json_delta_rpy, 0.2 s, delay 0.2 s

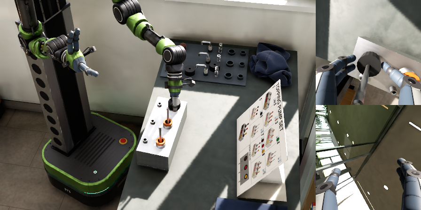R 491 -375 628, 68 -24 69, -65 24 72, 126, tips 0 -75 146, 12 74 147, -12 74 147. L 598 2 141, -8 11 -99, 55 -83 -14, 58, tips 0 38 145, 12 -37 146, -12 -37 146. Base. Camera 1338 -1191 1551, -40 58 -71, 84 55 -3

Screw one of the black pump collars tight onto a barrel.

{"left": {"rotation": {"roll": 0.0, "pitch": 0.0, "yaw": 0.8}, "grip": 0.47}}
